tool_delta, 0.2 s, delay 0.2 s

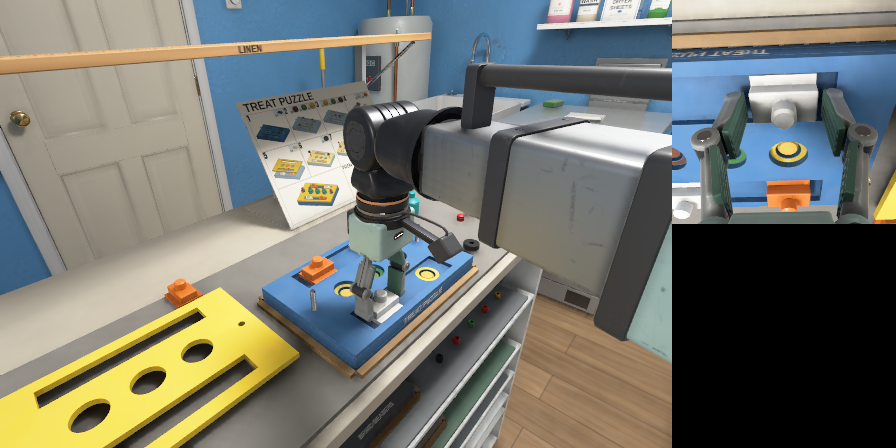R 48 330 406, 0 100 0, -71 0 -70, 58. Camera 387, -2 46 89, 100 4 0

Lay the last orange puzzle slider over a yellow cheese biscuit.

R498501479500500500501
